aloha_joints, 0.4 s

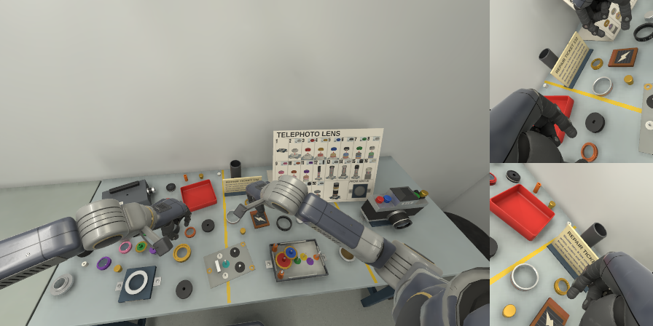R joints 45 43 -84 112 24 -80 36, 456 -80 144, 0 0 -100, 95 31 0, 20, tips 15 22 124, 15 71 125, 7 43 74, -10 40 66, -22 39 60. L joints 67 80 -106 125 52 -50 35, 394 142 173, 0 0 -100, -82 57 0, 16, tips 15 -25 124, 16 -68 126, 6 -44 74, -10 -40 66, -21 -39 59. Torso joints 687. Base. Camera 114 -8 701, 70 -8 -71, -11 -99 0
[1.164, 1.403, -1.851, 2.190, 0.915, -0.881, 0.608, 0.16, 0.015, -0.025, 0.124, 0.016, -0.068, 0.126, 0.006, -0.044, 0.074, -0.010, -0.040, 0.066, -0.021, -0.039, 0.059, 0.788, 0.757, -1.472, 1.955, 0.421, -1.397, 0.636, 0.20, 0.015, 0.022, 0.124, 0.015, 0.071, 0.125, 0.007, 0.043, 0.074, -0.010, 0.040, 0.066, -0.022, 0.039, 0.060, 0.687, 0.000, 0.000, 0.000]

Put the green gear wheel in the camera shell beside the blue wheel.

[1.478, 1.534, -1.830, 2.154, 1.129, -0.771, 0.434, 0.16, 0.015, -0.025, 0.124, 0.016, -0.068, 0.126, 0.007, -0.044, 0.074, -0.010, -0.040, 0.065, -0.022, -0.039, 0.059, 0.347, 0.774, -1.398, 1.779, 0.303, -1.413, 0.858, 0.21, 0.015, 0.022, 0.124, 0.015, 0.071, 0.125, 0.006, 0.043, 0.074, -0.010, 0.040, 0.066, -0.021, 0.039, 0.060, 0.687, 0.000, 0.000, 0.000]
